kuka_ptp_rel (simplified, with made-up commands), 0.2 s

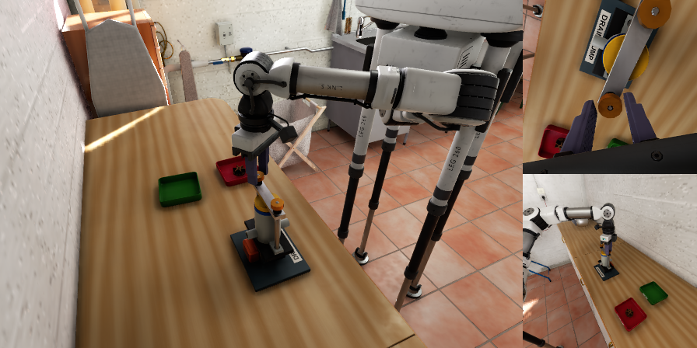R joints -42 116 83 98 63 93 -161, 717 -102 1140, 0 0 -100, 98 21 0, 34. Torso joints 687. Base. Camera 1114 306 1561, -57 -57 -60, -70 72 -2

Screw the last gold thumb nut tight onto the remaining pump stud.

GRIP(0.0)
